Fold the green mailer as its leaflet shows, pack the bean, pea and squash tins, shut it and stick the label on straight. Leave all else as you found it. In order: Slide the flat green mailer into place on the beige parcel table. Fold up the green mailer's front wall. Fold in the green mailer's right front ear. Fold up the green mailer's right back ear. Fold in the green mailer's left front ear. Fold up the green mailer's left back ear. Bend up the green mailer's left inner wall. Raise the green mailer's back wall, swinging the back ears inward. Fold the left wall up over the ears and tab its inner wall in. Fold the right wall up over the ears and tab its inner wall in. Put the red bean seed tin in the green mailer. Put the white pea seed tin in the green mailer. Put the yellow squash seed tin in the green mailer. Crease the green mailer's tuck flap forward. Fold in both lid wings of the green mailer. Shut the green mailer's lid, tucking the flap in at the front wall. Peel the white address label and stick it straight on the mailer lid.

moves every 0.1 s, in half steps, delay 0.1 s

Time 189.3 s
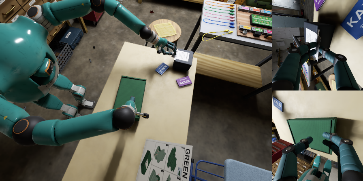C565 R492654301507591542483542411026t500478645i512521647m488521646e414606267 L561668401582554483447584511000t500508646i512492647m488491647e448606431

Lt500494497i500504498m500504498
Lt500490495i500506497m500507496
Lt500490495i500508497m500509496
Lt500490495i500509496m500509496
hold
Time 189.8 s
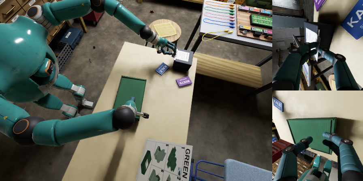C565 R492654301507591542483542411026t500478645i512521647m488521646e414606267 L561668401583554483447584511000t500506645i512492646m488492647e448606431

hold
L498496500t500492496i500507497m500508497
L498488500t500493497i500506498m500507497
L500476500t500494497e498492509
L500462500i500505498e493490518
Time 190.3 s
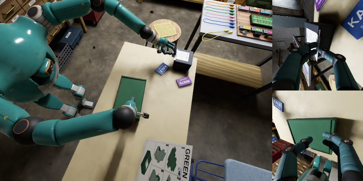C565 R493654301507591542483542411026t500478645i512521647m488521646e414606267 L561667401582554483447584511000t500506645i512493646m488492647e447605431

L500454500t500495498m500506498e493484516
L502448500m500505498e494478509
L502436498e492474512
L498428498t500496498m500504498e492470512
L490416492
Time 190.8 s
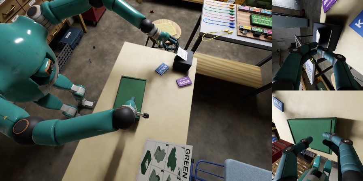C565 R492654301507591542483542411026t500478645i512521647m488521646e414606267 L561653401582554483447584511000t500506645i512493646m488493647e445599435

L478412480500498502500i500504498
L450428451501498504500
L425448421501498504500e476440505
L412464405501496504500e480452500
L407478402501496506500e485458487
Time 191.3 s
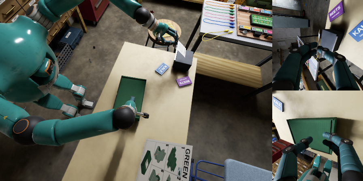C565 R492654301507591542483542411026t500478645i512521647m488521646e414606267 L549635388581556484445583511000t500506645i512493646m488493646e440584437

L407488402501496506500
L407498400501496506500
L407502400501496504500
L405502401501496506500
L405502401501496506500e493470434
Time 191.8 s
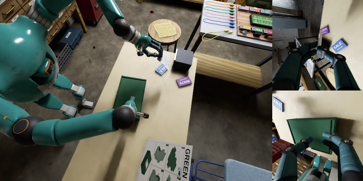C565 R492654301507591542483542411026t500478645i512521647m488521646e414606267 L523633361579560488441580509000t500506645i512493646m488493646e438576427

L407502400501496506500e491472424
L407510400501496506500e492480418
L409518402501496506500e494490416
L415526409e491496414
L425534421501498504500
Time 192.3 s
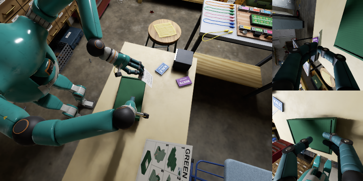C565 R492654301507591542483542411026t500478645i512521647m488521646e414606267 L498635335577564491437577508000t500506645i512493646m488493646e436571405

L446528441501498504500
L466518464
L485508485
hold
L500500500
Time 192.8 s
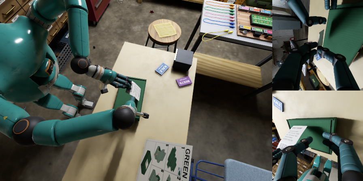C565 R492654301507591542483542411026t500478645i512521647m488521646e414606267 L488641323576565493435576507000t500506645i512493646m488493646e435573396

hold
L500502500
L498512500
L496522501500502500500
L494532501
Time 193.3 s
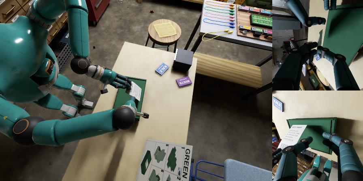C565 R492654301507591542483542411026t500478645i512521647m488521646e414606266 L487642323576565492435576508000t500506645i512493646m488493646e435574395

R500500502 L493536504500502498500
R505504515 L491538504499502494500
R509506533 L488536502498502492500
R513512555 L482534503498500492500
R516516572 L478532504499500494500
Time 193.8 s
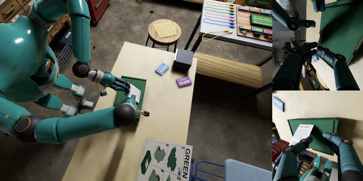C565 R494655306507591542483543411026t500478645i512521647m488521646e416607271 L485652324578562490439579508000t500506645i512493646m488493646e437577393

R519518584 L478532504500500500500
R518520582 L481532506501500504500e500506488
R515526564 L482530503501500506500e500506490
R510530541 L486524503501500506500
R506530519 L492516502
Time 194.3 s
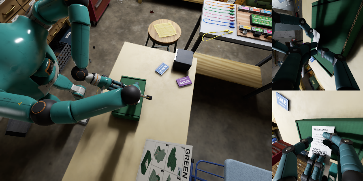C565 R498661325507591542483542411026t500478645i512521647m488521646e420611285 L480660325577563491438578508000t500506645i512493646m488493646e437580391

R502522508 L498504500500500502500
R500514500
Lt500497499i500505498
hold
hold
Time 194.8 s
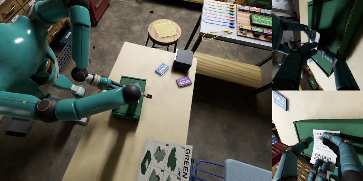C565 R498665327507591542483542411026t500478645i512521646m488521646e421613285 L479661325577564491437577509000t500506645i512493646m488493646e438580391

hold
hold
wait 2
R500508498 Lt500498499i500503499m500502499
R500516498500498500500m500500501 L502498500t500499500i500501500m500501500
R500516500i500502501 L504498499t500502500i500498500m500499500
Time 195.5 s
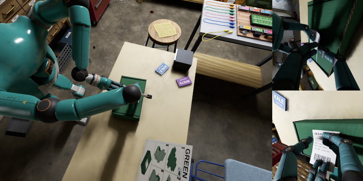C565 R498666326508591542483543411024t500478645i512519646m488520646e421613285 L479661325577564491437577508000t500507645i512493646m488492647e438580391

R500516502i500504502 Lt500503500i500497500m500497500
R501516504i500506502m500504501 L504500499500500502500t500504500i500495500m500496500
Ri500507502m500505502 L504500499501500504500t500509500i500492500m500492500
Ri500508503m500506502 L504500499502500508500t500511500i500493500m500493500
Ri500509503m500507502 L502502500502500510500t500511500
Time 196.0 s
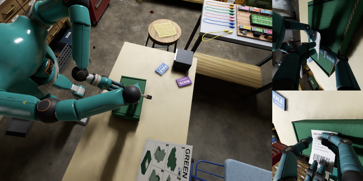C565 R498666326508591542484542411022t500478645i512517645m488517645e421613285 L480661325575566491435575509013t500516645i512486646m488486647e438580392

Ri500510504m500508503 L500504500502500510500
Ri500511504m500508503 L498504500502500510500t500504500
Ri500511504m500509503 L496502501502500510500
Ri500512504m500509503 L496502501502500510500t500500499
Rm500509503 L494502501502500510500
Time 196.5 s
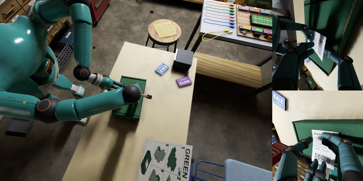C565 R498666326508591542484542411023t500478645i512518646m488519646e421613285 L479662325569572493428569510022t500522646i512483646m488483647e438580393

Ri500513504m500510503 L492502502502500510500t500499500
Rm500510503 L492502502502500510500t500498500
Ri500513504 L492502502502502510500
Ri500514504m500511503 L492502502502502508500t500499500
L490500502501500506500
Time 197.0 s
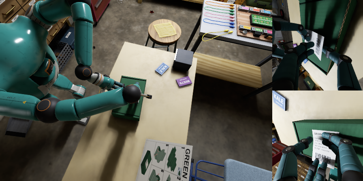C565 R498665326508591542484542411024t500478645i512519646m488520646e421613285 L478663326563577493423563511019t500519645i512483646m488483647e439580395

Ri500514503 L494500501t500499500
Ri500514503m500511502 L496502501
Ri500515503 L498502500
hold
hold
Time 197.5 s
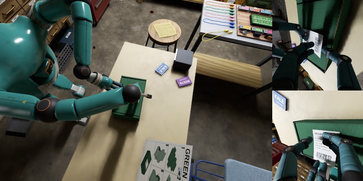C565 R498665327508590542484543411025t500478645i512520646m488521646e421613285 L476663326562578494423562511018t500519645i512483646m488483647e439580395

hold
Ri500515503
Rm500511503
L504502497
Ri500515504
hold
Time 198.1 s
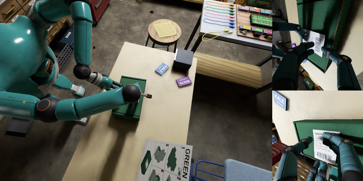C565 R498665327508590542484543411026t500478645i512521646m488521646e421613285 L476663326562578494423562511018t500518645i512483646m488483647e439580394

hold
L493498504
R500520498 L479492508500500502500
R500510498 L465476511
R498500498 L461460518
R485490499m500509502 L476450545
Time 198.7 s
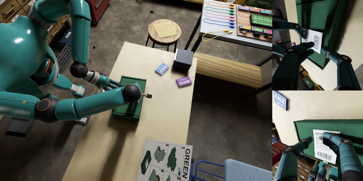C565 R498665327508591542484543411028t500478645i512523647m488523648e421612285 L470659327561579493422562511018t500518645i512483646m488483647e437576397

R470486502m500506501 L494448573e487456578
R461494508i500507500m500498499 L507452586e485462591
R459504510i500497499m500492498 L510456582
R473518505i500489497m500492498 L508470562
R490524502i500488497 L505480538
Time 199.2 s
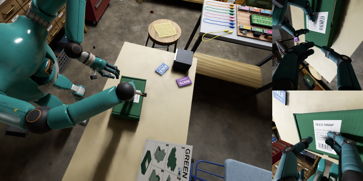C565 R491663328508591541484542411035t500478645i512533649m488527648e417609274 L470647345562578493422562511018t500518645i512483646m488483647e434568416

R498526500i500490497m500497499 L503492518
R500522500i500495499
R500518502
R501514504i500501502m500503502
R501502506m500504502
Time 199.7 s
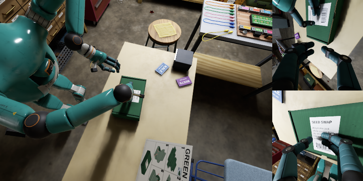C565 R489666327508591542484542411022t500478645i512517645m488518645e417611272 L470644350562579494422562511018t500518645i512483646m488483647e433567422

R499490506i500504502m500505502
R485482507i500504502m500505502
R473476507i500503501m500503501
R463486507i500502500m500500501
R459502508m500499499
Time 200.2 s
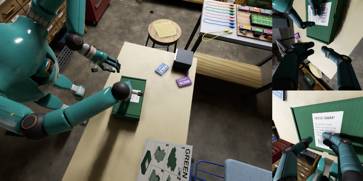C565 R485663329507591542484542411027t500478645i512521647m488523647e415608268 L470644350561579494422562511018t500518645i512483646m488483647e433567422

R472518503e489496478
R490524502
R498524500
R500520500
Rm500500501
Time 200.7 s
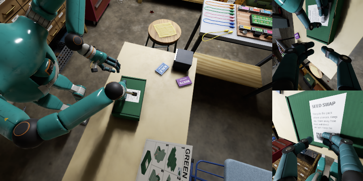C565 R480666330508591542484543411024t500478645i512519645m488520645e413608264 L470644350562579494422562511018t500518645i512483646m488483647e433567422

R500512502m500502502
R500498502i500505502
R500482502m500504502
R500468502i500505502
R500462500i500501500m500501500
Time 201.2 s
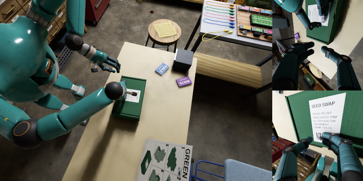C565 R480665330507591542484542411026t500478645i512521647m488521647e413607265 L470645350561579494422562511018t500518645i512483646m488483647e433567422

R500476500i500499500
Rm500499499
hold
R500500500
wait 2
L498500500
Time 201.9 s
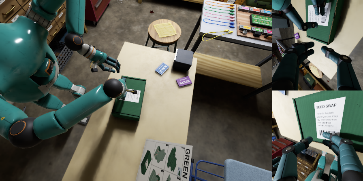C565 R480660330507591542484542411026t500478645i512521647m488521646e413605265 L470644350561579494422562511018t500518645i512483646m488483647e433567422

hold
hold
hold
R495492487t500491500i500508499m500509500 L496494513t500508500i500491500m500491500e501504516
R490480469t500483500i500516499m500517500 L493488526t500517500i500483500m500483500e503510536
R481462443i500515500 L489484535t500519500i500480500m500481500e498508543
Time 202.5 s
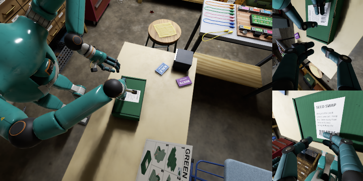C565 R480659328507591542484542411034t500474645i512525647m488525646e411604263 L470643352562579494422562511026t500522645i512479647m488479647e433568425

R474450421m500510500 L487484537i500486500m500486500e492502544
R470442412 L489484535e492506544
R471444414 L492486530e498514539
R479458435 L496492519e501512524
R488472458 Le501504506
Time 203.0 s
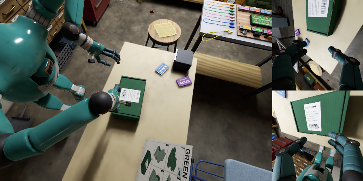C565 R473645307508591542484543411059t500461645i512537647m488537646e401598249 L467639361561579494422562511058t500538645i512463647m488463647e432570436

R494490481
R499498494
R500500500
hold
hold
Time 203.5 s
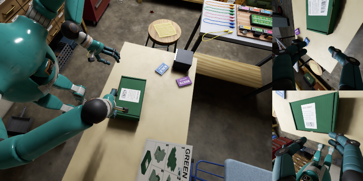C565 R472643303507591542484542411059t500461645i512537647m488538646e400597248 L467639361561579494422562511059t500539645i512463647m488463647e432570436

hold
hold
hold
hold
hold
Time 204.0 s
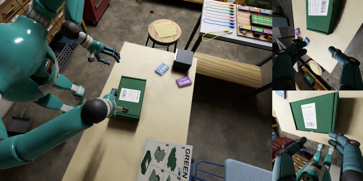C565 R472643303507591542484542411059t500461645i512537647m488538646e400597248 L467639361561579494422562511059t500539645i512463647m488463647e432570436

done
